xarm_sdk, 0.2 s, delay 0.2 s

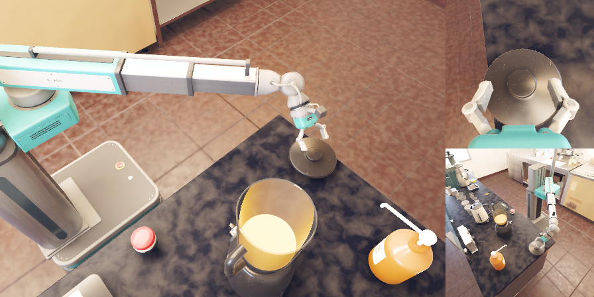R 587 -751 75, -14 -77 -63, -99 17 0, 70. Camera -2 -988 890, 38 42 -83, 74 -67 0
arm.set_servo_cartesian([586.7, -751.2, 74.7, 179.6, -51.0, -99.5])
arm.set_gripper_position(848)

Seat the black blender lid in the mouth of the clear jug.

arm.set_servo_cartesian([586.7, -752.8, 70.5, 179.8, -49.8, -99.7])
